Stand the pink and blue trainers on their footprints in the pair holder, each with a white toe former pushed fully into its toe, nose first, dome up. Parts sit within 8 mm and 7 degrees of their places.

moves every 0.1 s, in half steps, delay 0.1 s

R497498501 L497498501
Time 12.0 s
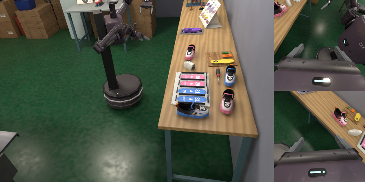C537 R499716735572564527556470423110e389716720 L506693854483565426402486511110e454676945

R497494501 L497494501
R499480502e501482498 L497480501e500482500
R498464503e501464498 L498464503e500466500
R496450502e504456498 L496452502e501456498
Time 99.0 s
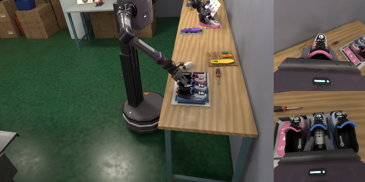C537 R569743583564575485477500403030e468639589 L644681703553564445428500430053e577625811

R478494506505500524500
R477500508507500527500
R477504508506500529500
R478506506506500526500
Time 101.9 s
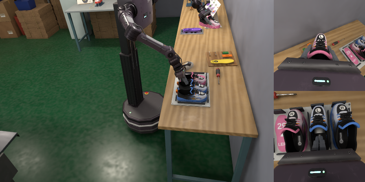C537 R569743583542590490477500403002e478634590 L644681703553564445428500430053e577625811

R478444534500490496540
R490460550499484490540
R503478564498476487540
R511492573499472486533e496500500
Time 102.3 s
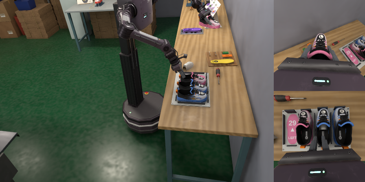C537 R565731590546588493485500401022e468630588 L644681703553564445428500430053e577625811

R514498580500470484500e506504501
R515502582501470482500
R513508581503470483500
R513510581503468483500
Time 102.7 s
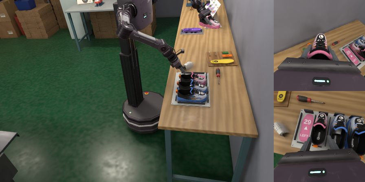C537 R568730607557582504507500400055e467631588 L644681703553565445428500430053e577625811

R512512583503468483500
R512514583504470484500
R512516583505470482500
R513518581507470483500e537524507
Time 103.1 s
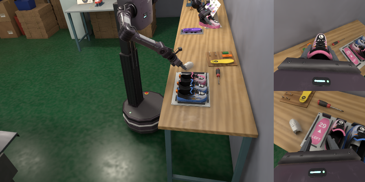C537 R571733625563575521531501405055e470635589 L644681703553564445428500430053e577625811

R511522582506470485500e547526511
R511526582506468485500
R509530581508470486500
R509526574510474487500
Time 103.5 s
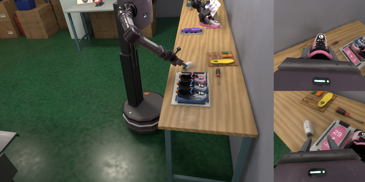C537 R574739644564566540552500415055e479641591 L644681703553564445428500430053e577625811

R506522563509476489500
R503516543505484491500
R501508526503490495500
R499502511
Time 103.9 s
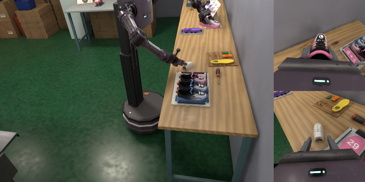C537 R575744658561558554566500425055e486648595 L644681703553564445428500430053e577625811

hold
hold
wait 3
R497500498
hold
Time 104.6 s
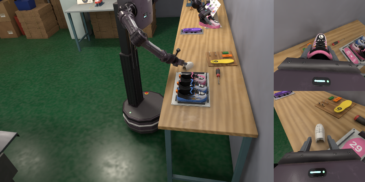C537 R576744659560557556568500426055e487649595 L644681703553564445428500430053e577625811

hold
hold
R502504504
R508512507497500501500
R514524512496500502500
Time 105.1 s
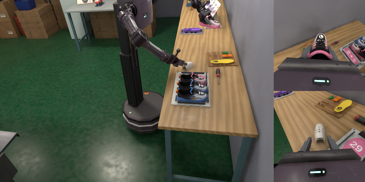C537 R576745659560557556568500426055e487650596 L644681703553564445428500430053e577625811

R518532517498500503500
R517532519498500503500
R514526515
R508518509497500501500
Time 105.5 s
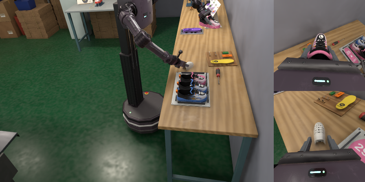C537 R580752663559560555568500427055e493654600 L644681703553564445428500430053e577625811

R502510504
hold
hold
R498498499500500500496
hold
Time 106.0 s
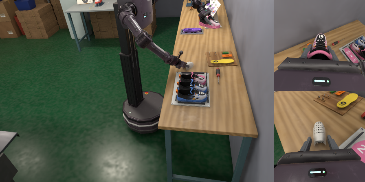C537 R581754664559560554568500427055e495656601 L644681703553564445428500430053e577625811

hold
hold
hold
R497498501501500498496
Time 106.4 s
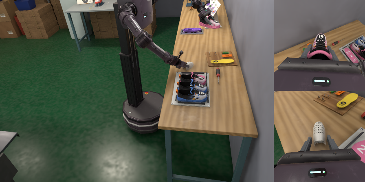C537 R581754664559561554568500427051e495656602 L644681703553564445428500430053e577625811

hold
R496500500500500500496
hold
R498498499500500500496
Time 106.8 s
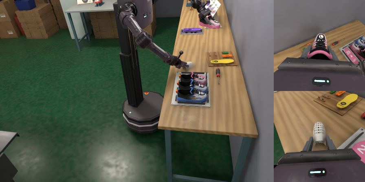C537 R581754664559560554568500427043e495656602 L644681703553564445428500430053e577625811

R498498499
R498498499500500500496
hold
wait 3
R497490501
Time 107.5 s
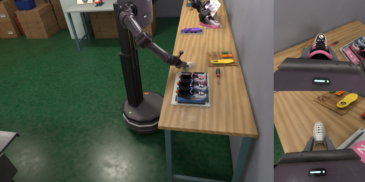C537 R582754664559560554568500427039e495656602 L644681703553564445428500430053e577625811

R497480501
R497466498
R495452497
R493438492499504502500
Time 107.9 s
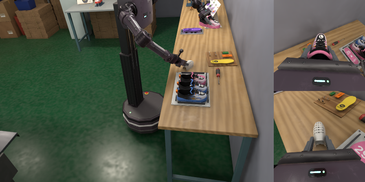C537 R581749664559560554568500426039e494653600 L644681703553564445428500430053e577625811

R490432481498510503500e482450476
R487436467497518505500e473450475
R482446455495524509500e460462477
R478458446496528511500e456468480
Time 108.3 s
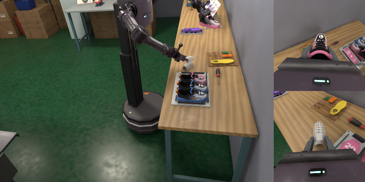C537 R579735658562564546560500420039e489643594 L644681703553564445428500430053e577625811

R475468442498530512500
R474474441498530512500
R474476441497530514500
R475476442497532514500
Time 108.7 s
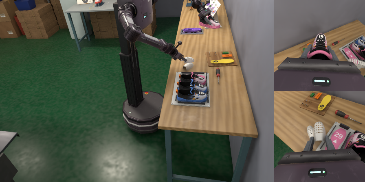C537 R575729645564571530540503408039e478637590 L644681703553564445428500430053e577625811

R475478442497532514500
R473478443497530514500
R474476441498530512500
R472476440498530512500e482476499
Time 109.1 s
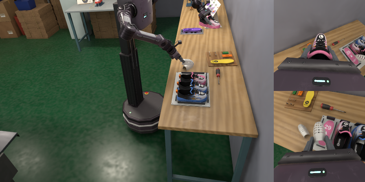C537 R570724632561578513517503401039e471632589 L644681703553564445428500430053e577625811

R471478442497530514500
R473482443497532514500
R472486445497530514500
R474492448498528512500
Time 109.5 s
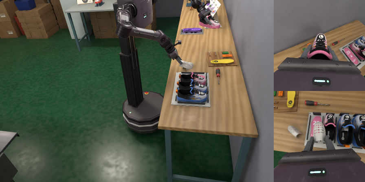C537 R564719619554584498493502400039e466628588 L644681703553564445428500430053e577625811

R478500458499524511500
R483506470501516507500
R489506482500510504500
R493504492
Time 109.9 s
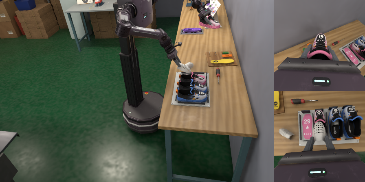C537 R560720611547588489478500403039e465627588 L644681703553564445428500430053e577625811

hold
hold
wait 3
R498498503
hold
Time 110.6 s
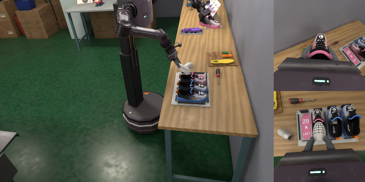C537 R560720610546588489476500403039e465627588 L644681703553564445428500430053e577625811

hold
hold
R501508498
R506518497
R514534496502500501500
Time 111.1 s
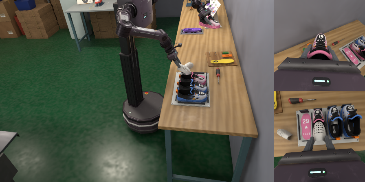C537 R560721610546588488476500403039e466627588 L644681703553564445428500430053e577625811

R520546493
R525550493e545516505
R525548493498500496500
R525542493496500491500
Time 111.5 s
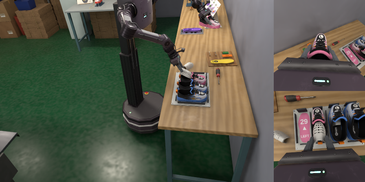C537 R566732609546588489477500403039e473630589 L644681703553564445428500430053e577625811

R522536494496500486500
R522530494497500482500
R521528496497500482500
R519524495495500481500
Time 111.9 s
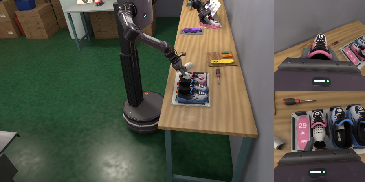C537 R571740608555582487476500403039e477636590 L644681703553564445428500430053e577625811

R515518495495500481500
R509512496497500485500
R505506499499500490510
R500502500499500495505
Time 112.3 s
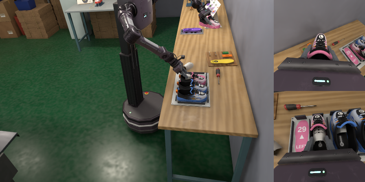C537 R575744607564575485476500403039e477641591 L644681703553564445428500430053e577625811

R497500501
hold
hold
hold
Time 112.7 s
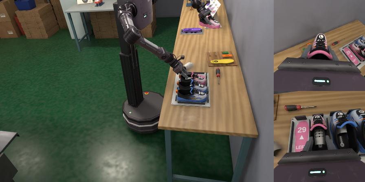C537 R575744607565574484476500403044e477641591 L644681703553564445428500430053e577625811

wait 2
R495494501501500503500
R492492502502500508463
R489490503504500516500
R484490504506500522500
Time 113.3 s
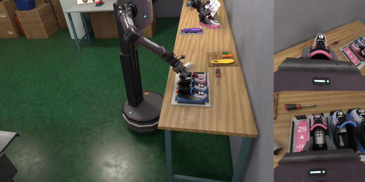C537 R574743607562577485476500403044e477640591 L644681703553564445428500430053e577625811

R480492507507500527500
R475500507509500533500
R476504505508500534500
R478508506507500532500
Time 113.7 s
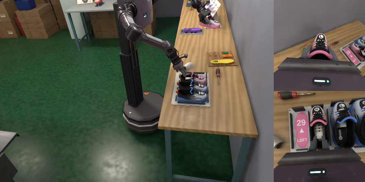C537 R570743608544589490476500403009e481637591 L644681703553564445428500430053e577625811

R481514505506500526500e544494511
R485520503503500518500
R493524501503500511500
R498526499
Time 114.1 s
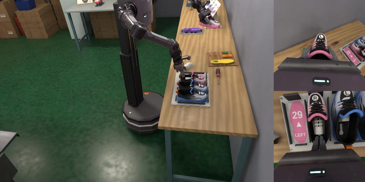C537 R567746609528596493476500403003e488636593 L644681703553564445428500430053e577625811

R508518498499500497500
R516512496496500491500
R523504492495500488500
R523500492496500486500
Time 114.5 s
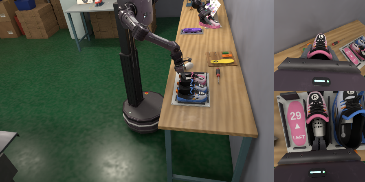C537 R570750608530595492476500403003e491639594 L644681703553564445428500430053e577625811

R525498493496500486500
R522500494498500487500
R516498496499500490500
R509498496499500495500
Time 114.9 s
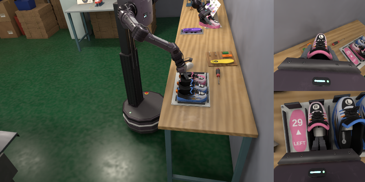C537 R575751607539592491476500403003e491640594 L644681703553564445428500430053e577625811

R503498499499500497500
hold
hold
R496494500
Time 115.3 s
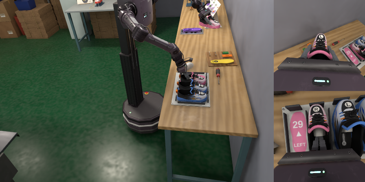C537 R577750607541591490476500403003e491641594 L644681703553564445428500430053e577625811

R491488500
R487476502
R481464505
R474448506499500497500
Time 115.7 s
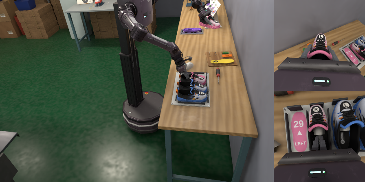C537 R575747607541591490476500403003e489639594 L644681703553564445428500430053e577625811

R470438508499500497540
R472438516499494497540
R477448524500488496540e471470490
R490466533500482491540e476484493
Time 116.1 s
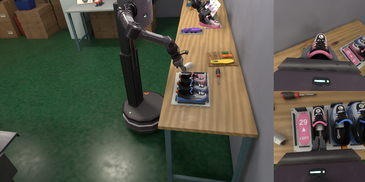C537 R569734610543590491479500402010e480633590 L644681703553564445428500430053e577625811

R500484544501478487538e481500496
R506498550500474484500
R507504552500470484500
R509506553500468484500
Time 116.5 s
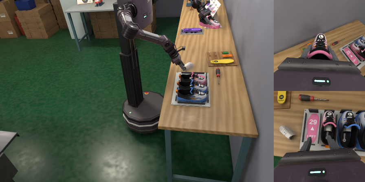C537 R570731619553585499497501400055e475632589 L644681703553564445428500430053e577625811

R510506554501468482500
R508508555501468482500
R508512555503470483500
R508516555504470484500
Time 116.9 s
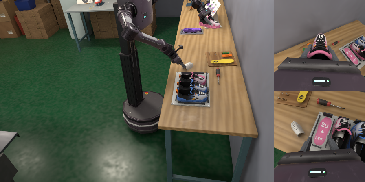C537 R572733631561578514522501402055e475635589 L644681703553564445428500430053e577625811

R508520555506470485500
R505524556507468483500e527522509
R505526556509468484500
R505526556509470484500
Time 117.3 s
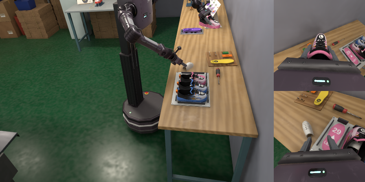C537 R574738644565569533544501410055e479640591 L644681703553564445428500430053e577625811

R505526556508470486500e519546515
R504522550508474486500
R502518540507478488500
R500512528503484490500
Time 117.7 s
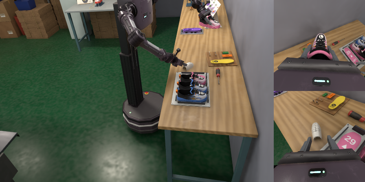C537 R575744655562560550562501422055e483648594 L644681703553564445428500430053e577625811

R500508516501490494500
R497504510501494498500
R496500502
hold
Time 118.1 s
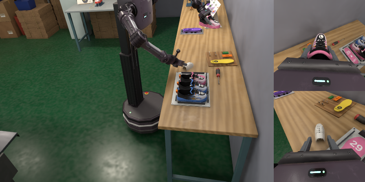C537 R575746659560557556568500426055e486651596 L644681703553564445428500430053e577625811

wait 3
R501506503
R508514507
R514524512
R517534514499502502500
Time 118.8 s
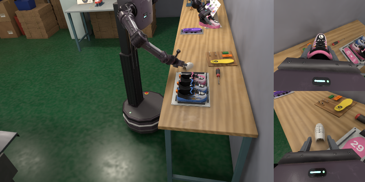C537 R576747659560557556568500426055e487652597 L644681703553564445428500430053e577625811

R516536516
R515528513
R510518510
R504510505
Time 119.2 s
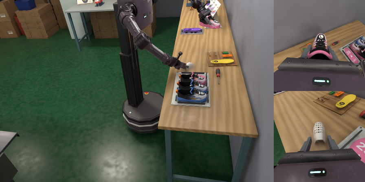C537 R580755663560558555567500426055e492658601 L644681703553564445428500430053e577625811

hold
hold
R496498500500500500496
hold
hold
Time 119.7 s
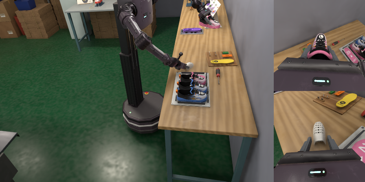C537 R581756663560558555567500426055e493659602 L644681703553564445428500430053e577625811

R498498499
R498498499500500500496
hold
R497498501500500500496
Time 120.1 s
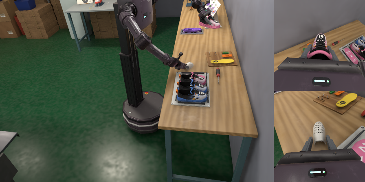C537 R581756663560558555567501426047e493659602 L644681703553564445428500430053e577625811

hold
R498498499500500500496
hold
R498498499498500499496
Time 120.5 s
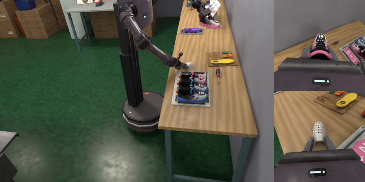C537 R581756663560558555567501426040e493659602 L644681703553564445428500430053e577625811

hold
hold
R496498500
hold
hold
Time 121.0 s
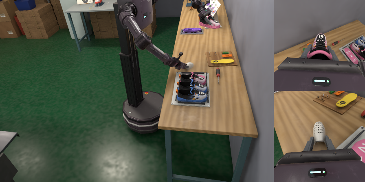C537 R581756663560558554567500426039e493659602 L644681703553564445428500430053e577625811

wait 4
R497498498
hold
hold
hold
R498492499
R498480499
